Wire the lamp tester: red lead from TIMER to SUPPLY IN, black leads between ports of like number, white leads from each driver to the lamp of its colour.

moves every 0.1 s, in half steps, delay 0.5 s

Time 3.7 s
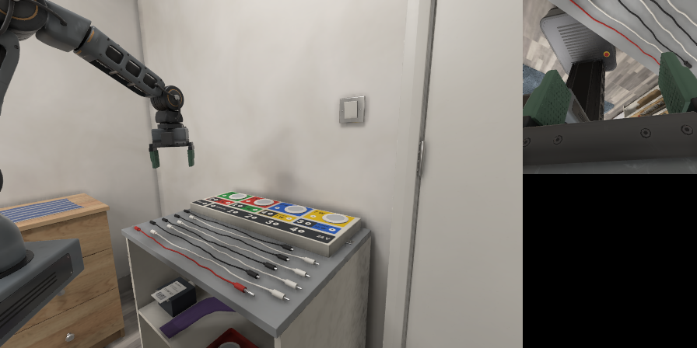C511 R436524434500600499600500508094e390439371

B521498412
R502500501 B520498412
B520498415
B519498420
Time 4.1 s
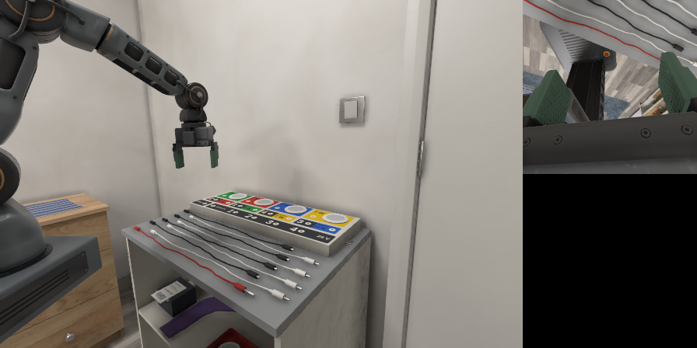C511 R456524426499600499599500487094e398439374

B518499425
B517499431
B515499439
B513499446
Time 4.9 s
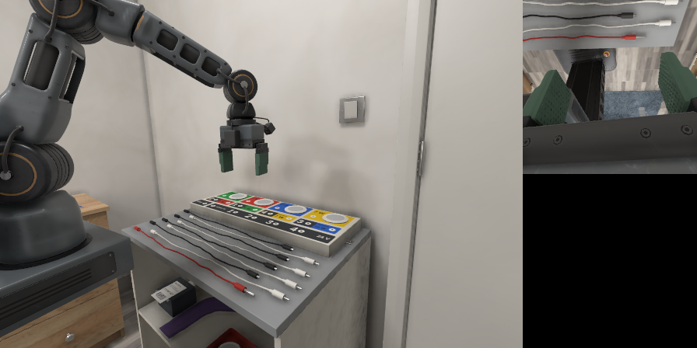C511 R491523396499600500583501445094e416439376

R499500502
hold
hold
hold
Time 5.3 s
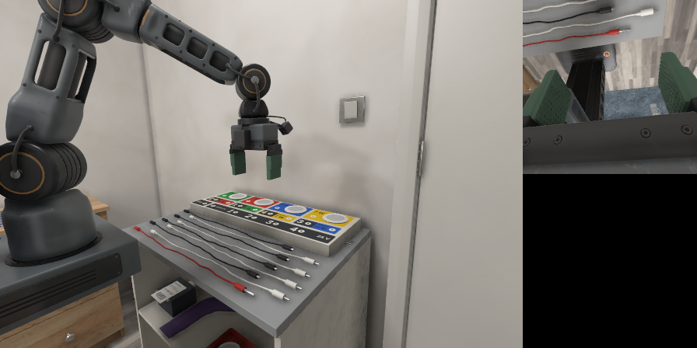C511 R498524386499600500576501435094e421439374

hold
hold
R495502504500502503500
R488504506499506504500
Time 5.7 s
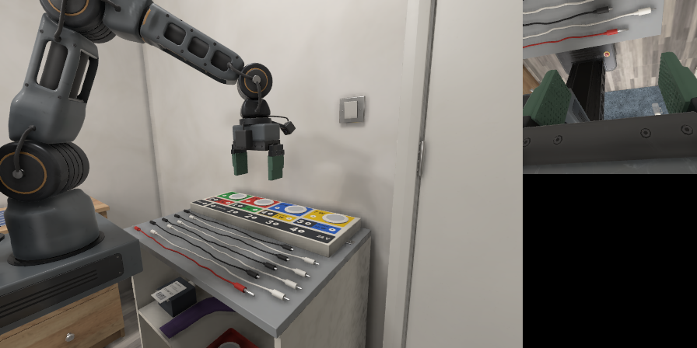C511 R498524385499600500575500434094e422439374

R477510515499514509500
R466514523499518514500
R453520530499524519500
R443524538499528519500
R429526547499528522500
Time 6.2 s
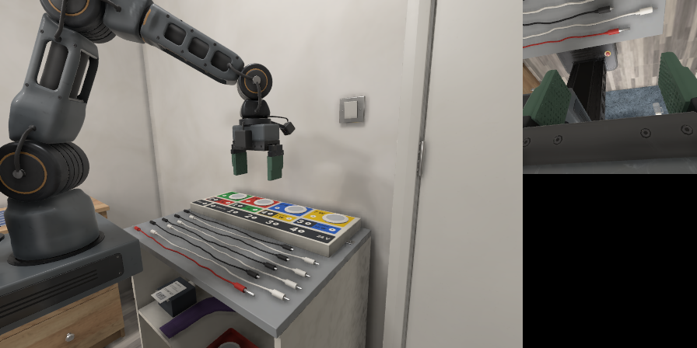C511 R498524386498600500574501433094e422439375

R420530553499528522460
R413532558499528522460
R408532562499528522460
R407532564501528523500
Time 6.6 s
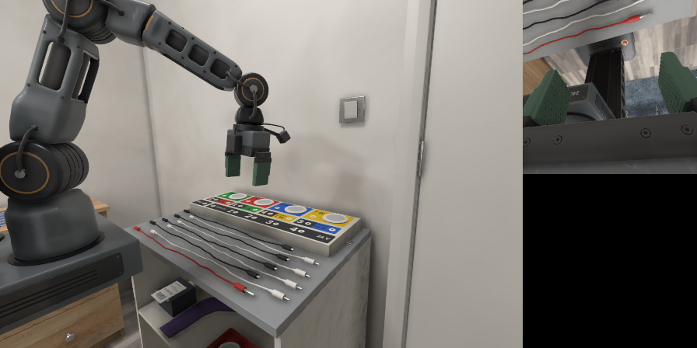C511 R490527391487599500563508423094e422439376

R407532564501530523460
R406530565499530522460
R406528565499528522460
R406524565501528523460
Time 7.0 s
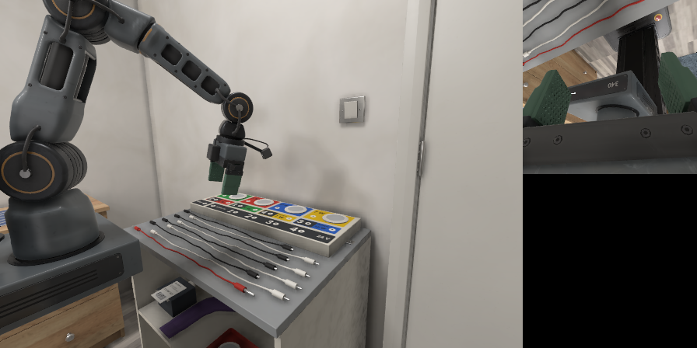C511 R473534402473596503544515411094e419439378

R409518565501528523500
R408512566499530522500
R408508566499530522500
R408504566502528521500
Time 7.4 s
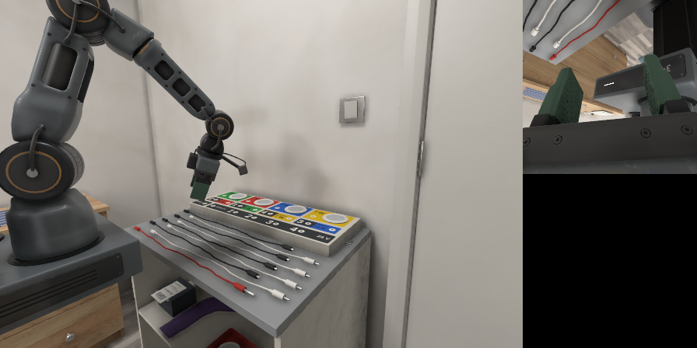C511 R453540416460591509522519404061e417438382

R409500565502528521500
R409498565499530522500
R410496566499530522500
R409496568501530523500
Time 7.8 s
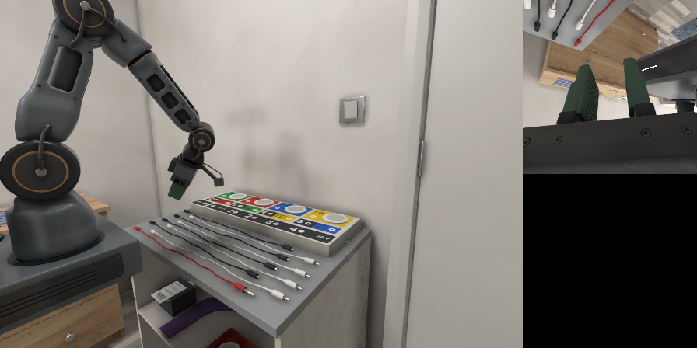C511 R433544429449584517498519402026e415438386

R410496566502528521500
R417500561502528521500
R425508557501530523500
R437530550499530522500
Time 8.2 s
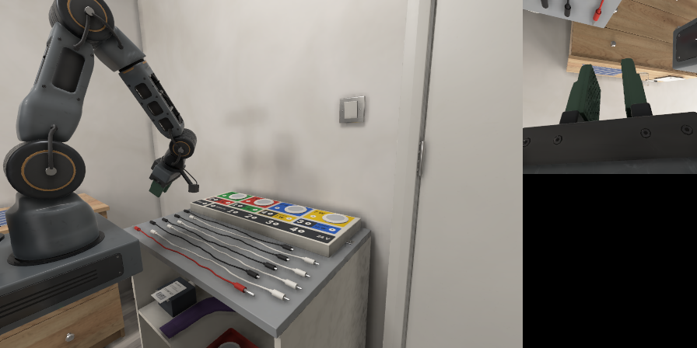C511 R414544443441576528475516404026e411438390

R447556543500528520500
R461582534500524517500
R472598525501518513500
R484602515501512508500
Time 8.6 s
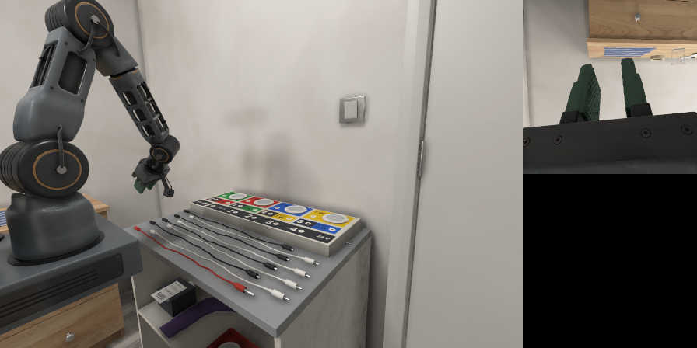C511 R395544456437567540454510412026e407439394

R493596507
R498574503502504501500
R500546500500502500500
R500522500
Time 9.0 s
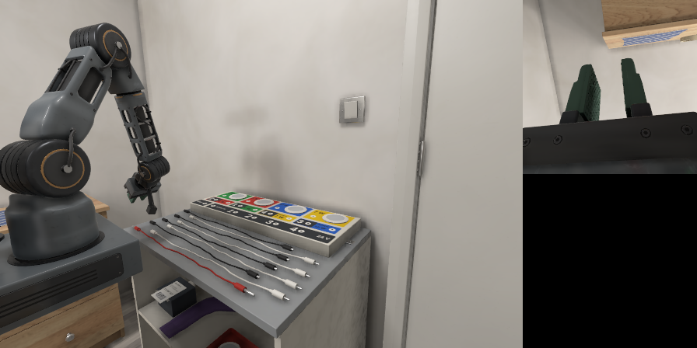C511 R385557464437559551438501422026e407446409

hold
hold
hold
hold
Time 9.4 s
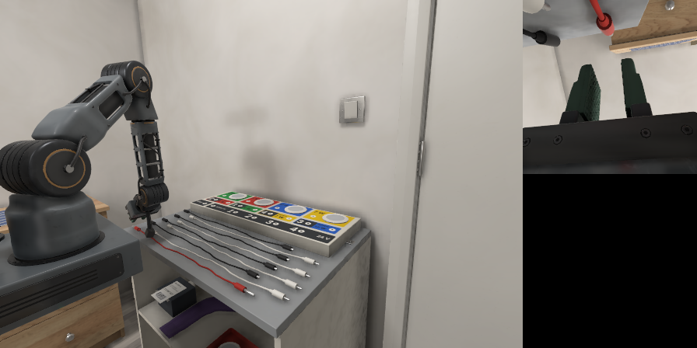C511 R383575466438556554434500425026e411461427

R500506497500500500496
R497514493
R497522493
R498528496
R500526500500498500500
R500518500
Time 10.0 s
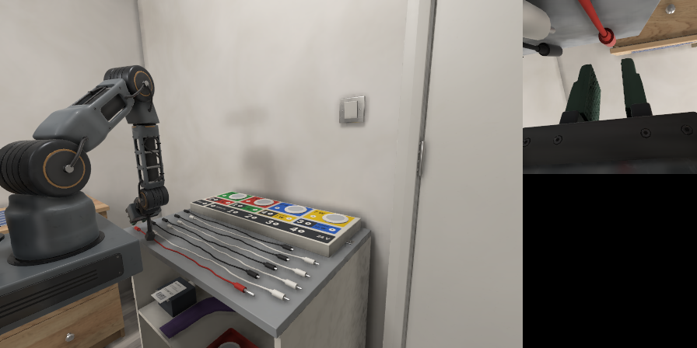C511 R383576466438557554434500425026e411463429

R500508500
hold
R500500500
R500500500500500500478
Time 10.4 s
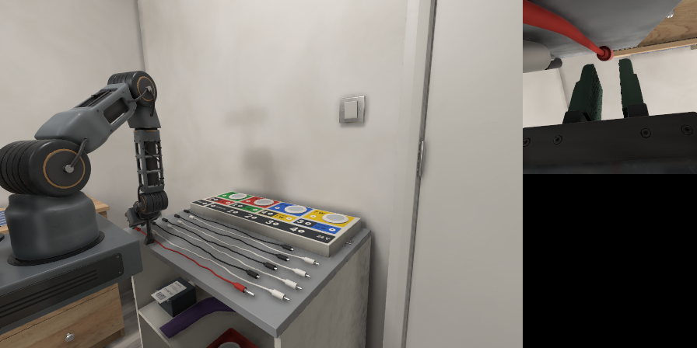C511 R383580465438557554434500425022e412467432

hold
hold
hold
hold
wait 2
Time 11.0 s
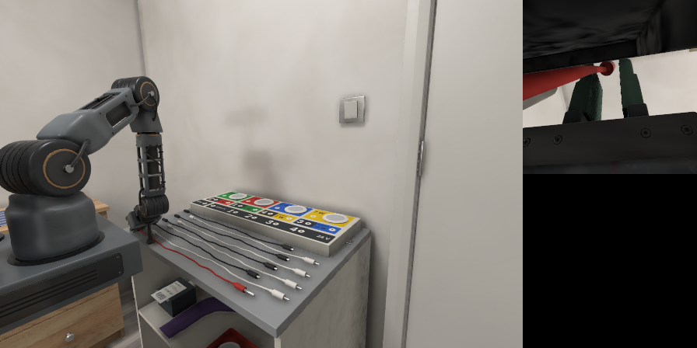C511 R383583465437557554435500424022e413470434

hold
R500490500
R499474502
R495448504
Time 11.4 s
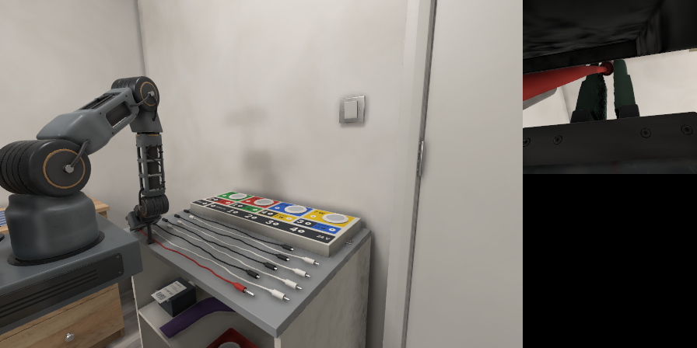C511 R383583465437557554435500424012e413470434

R491428506
R486408512500500497500
R481398516497498493500
R480396518493496485500
R480402518490494480500
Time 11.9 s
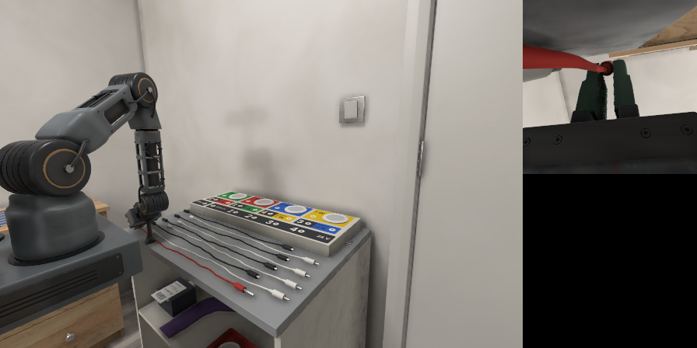C511 R383579465438557554435500424012e412467432

R484418518486492475500
R493438520485492472500
R509464519485492469500
R523484519486492468500
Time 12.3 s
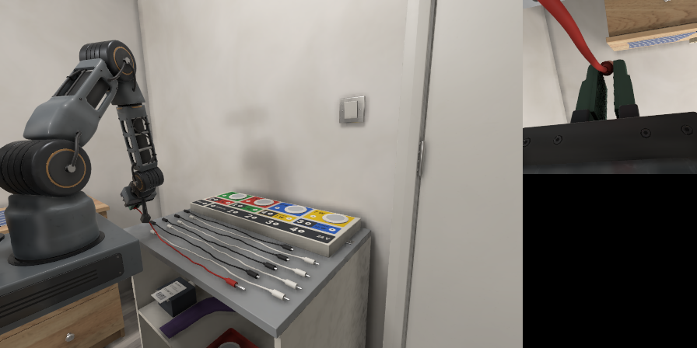C511 R379560467439560552435501424012e405451418

R536496521485492469500
R548502522483492468500
R560504526483492468500
R568504529486492468500
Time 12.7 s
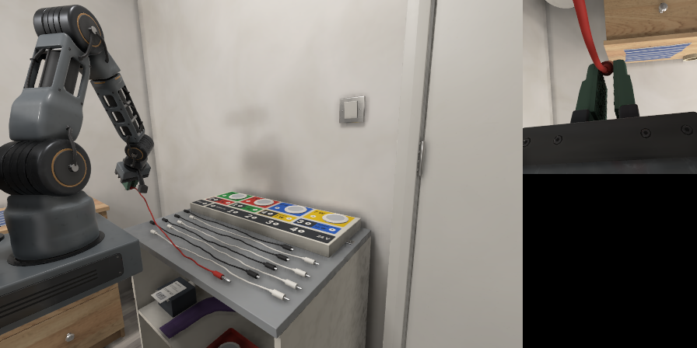C511 R377544471450575542441506420012e397440400

R574504531486492468500
R575502532485492467500
R577502533485492467500
R575502532483492468500
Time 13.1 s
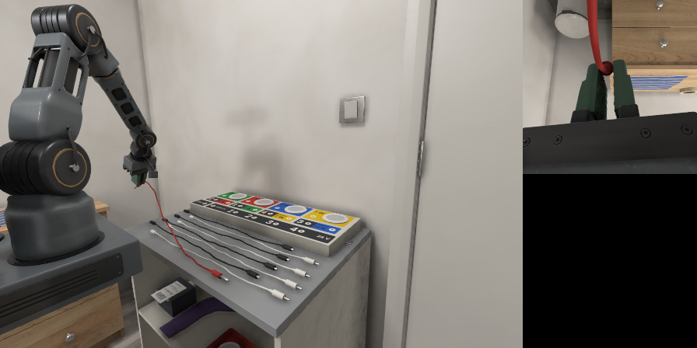C511 R385543476466589531448509415012e396439399

R575502532483492468500
R575500532485492467500
R574500534485490467500
R574500534483490468500
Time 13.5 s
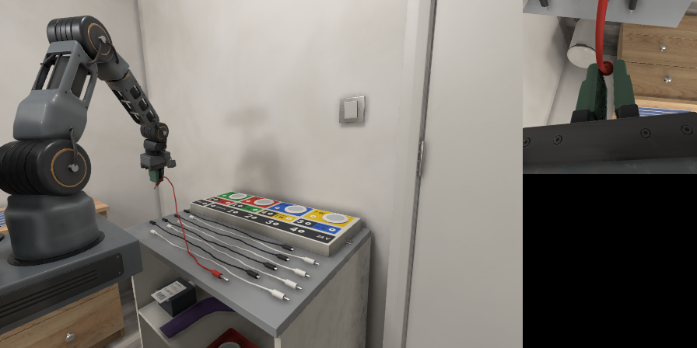C511 R401544483486597519455511411012e398442406

R573500533483490468500
R571500532486492468500
R566500528486492468500
R561506524483490468500
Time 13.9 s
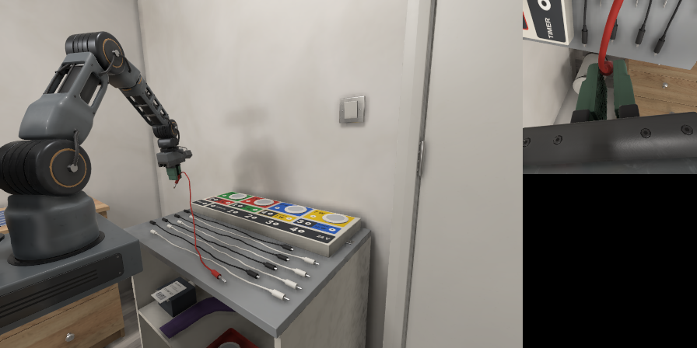C511 R417544490508599508463510408012e401448414

R551518522483490468500
R540534516485492469500
R529552511487492473500
R521562508488492479500
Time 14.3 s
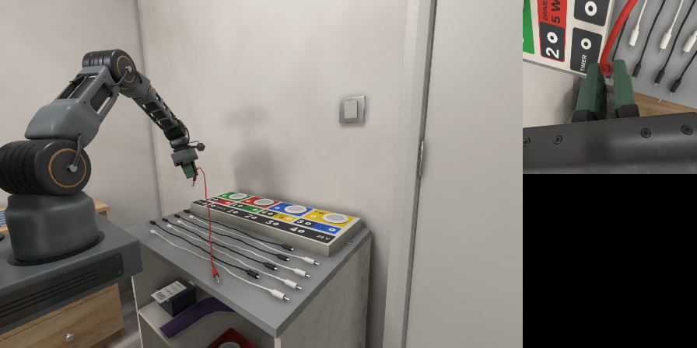C511 R432544497531595498471508405012e403455423

R512564504493496485500
R504560501497498493500
R498546499
R498530499
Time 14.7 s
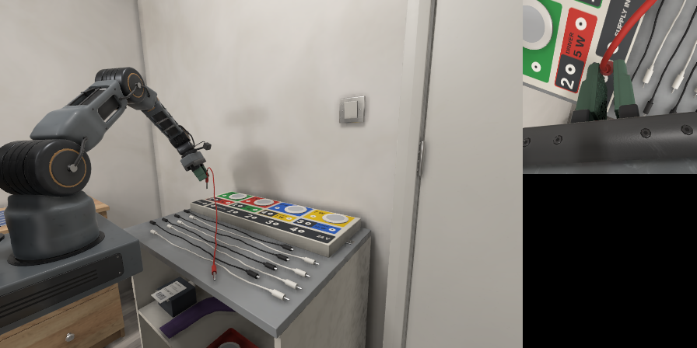C511 R442548501551585490478502403012e404464431

hold
R500504500
hold
hold
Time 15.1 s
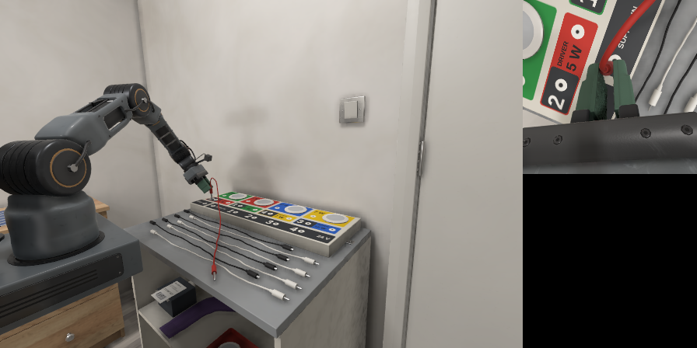C511 R444561502559580488481500402012e404473438

R504504498500500497500
R508506496498500496500
R506508495498500496500
R504508498
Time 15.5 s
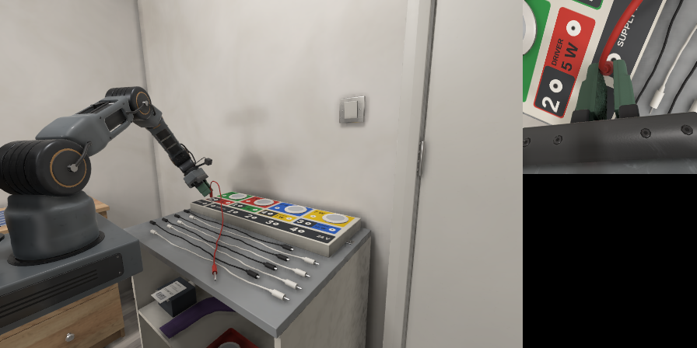C511 R444564502559580489481500402012e404475439

R501510498
R500512500
R500516500
R500520500
